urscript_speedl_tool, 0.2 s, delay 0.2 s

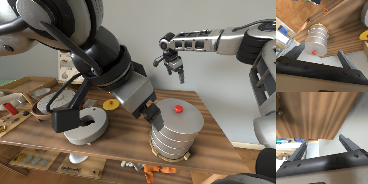R 225 238 512, 42 90 12, -27 0 96, 110. L 6 169 170, 35 89 28, -62 0 78, 110. Base. Camera 452, 0 56 83, 100 0 0

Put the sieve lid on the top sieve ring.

speedl(in_tool([0.000, 0.000, 0.000, 0.00, 0.00, 0.00]), a=5) # right
rq_move(0) # right
speedl(in_tool([0.174, 0.035, -0.141, 0.00, 0.00, 0.00]), a=5) # left
rq_move(0) # left
set_base([0.000, 0.000, 0.00])
